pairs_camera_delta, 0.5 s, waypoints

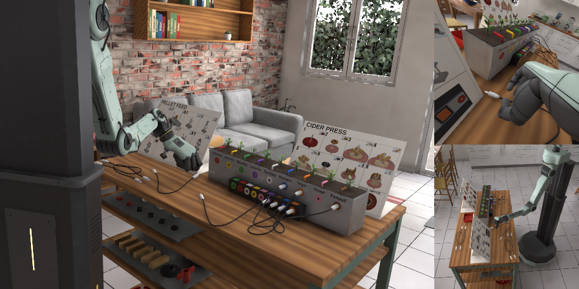R -118 108 1677, 11 86 50, 84 19 -51, 11, tips 22 35 128, 23 78 130, 8 53 90, -13 48 80. Base. Camera 1468, 5 -96 -28

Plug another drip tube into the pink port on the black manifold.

position x=+22 y=+29 z=+30 rotation rx=+3.1 ry=-0.1 rz=-1.9 thumb thumb_x=+0 thumb_y=-1 thumb_z=+0 index index_x=+0 index_y=+0 index_z=+0 middle middle_x=+0 middle_y=+0 middle_z=+0 ring ring_x=+0 ring_y=+0 ring_z=-1 | base forward=+0 left=+0 turn_left=+0.0
